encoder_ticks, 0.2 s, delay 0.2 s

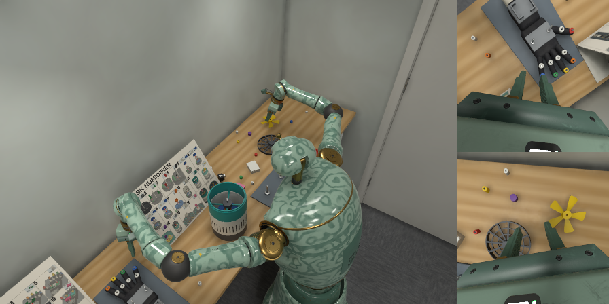R joints 125 74 -99 80 -111 95 -42, 589 -511 118, 31 11 -94, 33 -94 0, 46. L joints 142 60 -119 79 151 -144 22, 519 502 165, -22 26 -94, 74 67 1, 28. Torso joints 166. Base. Camera -170 737 1251, 47 -55 -69, -79 -61 -6
3467,2888,918,2956,787,3128,1567,46,3661,2731,692,2952,3770,411,2303,28,166,0,0,2048

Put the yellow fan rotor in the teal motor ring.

3360,2825,938,2701,854,3042,1436,46,3659,2731,692,2951,3769,412,2303,28,167,0,0,2048
